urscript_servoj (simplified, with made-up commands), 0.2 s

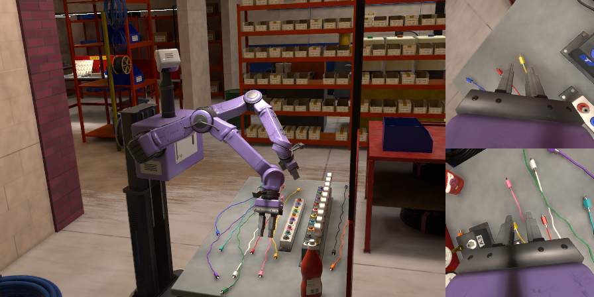R joints 120 -12 -5 72 -8 -61 -46, 608 -295 96, 4 -50 -86, -100 5 -7, 27. L joints 114 37 46 98 50 100 68, 539 311 104, 12 55 -83, 67 -66 -34, 27. Torso joints 676. Base. Camera 1113 -1666 859, -42 86 -29, 91 42 -5
right: servoj([2.1029, -0.2085, -0.0939, 1.2633, -0.1473, -1.0720, -0.8027])
right: rq_move(181)
left: servoj([1.9900, 0.6403, 0.8041, 1.7188, 0.8640, 1.7466, 1.1820])
left: rq_move(181)
set_torso([0.676])
set_base([0.000, 0.000, 0.0000])

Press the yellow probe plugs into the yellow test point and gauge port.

right: servoj([2.0409, -0.2113, -0.0813, 1.1815, -0.1921, -1.0936, -0.8317])
left: servoj([1.9512, 0.6617, 0.8014, 1.6908, 0.8062, 1.7541, 1.3753])
set_base([0.000, 0.000, -0.0001])
